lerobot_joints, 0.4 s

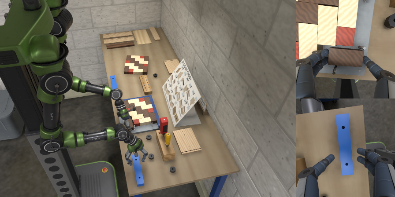R joints -6 -22 105 -22 -45 -167, 375 -253 72, -1 -24 -97, -100 3 0, 56, tips 0 -37 145, 12 36 147, -12 36 147. L joints -20 -16 95 39 -58 90, 381 58 45, 24 0 -97, 0 -100 0, 81, tips 0 50 146, 12 -48 147, -12 -48 147. Torso joints 841. Base. Camera 258 -1047 1345, 16 70 -69, 97 -22 0
{"right_j1.pos": -6.1, "right_j2.pos": -22.4, "right_j3.pos": 104.8, "right_j4.pos": -22.3, "right_j5.pos": -45.3, "right_j6.pos": -166.8, "right_grip.pos": 44, "right_thumb_x.pos": 0.0, "right_thumb_y.pos": -36.8, "right_thumb_z.pos": 145.5, "right_index_x.pos": 11.5, "right_index_y.pos": 35.9, "right_index_z.pos": 146.8, "right_middle_x.pos": -11.5, "right_middle_y.pos": 35.9, "right_middle_z.pos": 146.7, "left_j1.pos": -20.4, "left_j2.pos": -16.0, "left_j3.pos": 95.4, "left_j4.pos": 39.4, "left_j5.pos": -58.0, "left_j6.pos": 90.4, "left_grip.pos": 64, "left_thumb_x.pos": 0.0, "left_thumb_y.pos": 49.7, "left_thumb_z.pos": 145.5, "left_index_x.pos": 11.5, "left_index_y.pos": -48.4, "left_index_z.pos": 146.8, "left_middle_x.pos": -11.5, "left_middle_y.pos": -48.0, "left_middle_z.pos": 146.7, "t1.pos": 840.9, "forward.pos": 0.0, "left.pos": 0.0, "turn_left.pos": 0.0}

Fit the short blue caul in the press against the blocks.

{"right_j1.pos": -6.1, "right_j2.pos": -22.4, "right_j3.pos": 104.8, "right_j4.pos": -22.3, "right_j5.pos": -45.3, "right_j6.pos": -166.9, "right_grip.pos": 45, "right_thumb_x.pos": 0.0, "right_thumb_y.pos": -37.0, "right_thumb_z.pos": 145.5, "right_index_x.pos": 11.5, "right_index_y.pos": 36.3, "right_index_z.pos": 146.9, "right_middle_x.pos": -11.5, "right_middle_y.pos": 36.2, "right_middle_z.pos": 146.7, "left_j1.pos": -23.1, "left_j2.pos": -15.7, "left_j3.pos": 96.5, "left_j4.pos": 34.5, "left_j5.pos": -58.5, "left_j6.pos": 95.4, "left_grip.pos": 70, "left_thumb_x.pos": 0.0, "left_thumb_y.pos": 52.9, "left_thumb_z.pos": 145.5, "left_index_x.pos": 11.5, "left_index_y.pos": -51.5, "left_index_z.pos": 146.8, "left_middle_x.pos": -11.5, "left_middle_y.pos": -51.9, "left_middle_z.pos": 146.7, "t1.pos": 841.0, "forward.pos": 0.1, "left.pos": 0.2, "turn_left.pos": 0.0}
